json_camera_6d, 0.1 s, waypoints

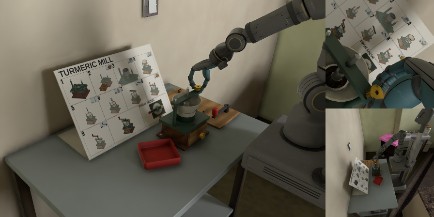R 127 -78 1064, -5 87 50, -86 -28 42, 18, tips 13 25 104, 19 56 105, 4 56 105. Base. Camera 640, 5 -86 -50
{"arm": {"position": [0.127, -0.078, 1.064], "rotation": [-0.501, 0.410, -0.762, -0.864, -0.284, 0.415], "gripper": 0.018, "thumb": [0.013, 0.025, 0.104], "index": [0.019, 0.056, 0.105], "middle": [0.004, 0.056, 0.105]}, "base": [0.000, 0.000, 0.000]}

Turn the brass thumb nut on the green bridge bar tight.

{"arm": {"position": [0.127, -0.078, 1.065], "rotation": [-0.850, 0.221, -0.479, -0.524, -0.448, 0.724], "gripper": 0.003, "thumb": [0.015, 0.042, 0.098], "index": [0.018, 0.044, 0.101], "middle": [0.003, 0.050, 0.103]}, "base": [0.000, -0.001, 0.000]}
